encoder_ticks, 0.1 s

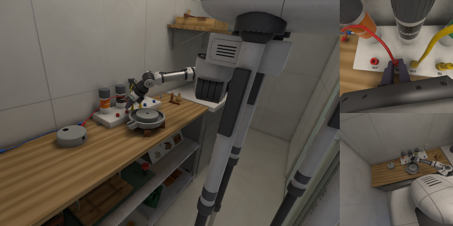R joints 77 90 -103 122 60 -51 41, 750 -83 886, 55 14 -82, 25 -97 0, 12. Torso joints 672. Base. Camera 29 607 1325, 47 -77 -43, -82 -56 10
2922,3069,874,3434,2732,1470,2518,12,672,0,0,2048

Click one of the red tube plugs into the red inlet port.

2919,3062,868,3429,2727,1472,2517,0,672,0,0,2048
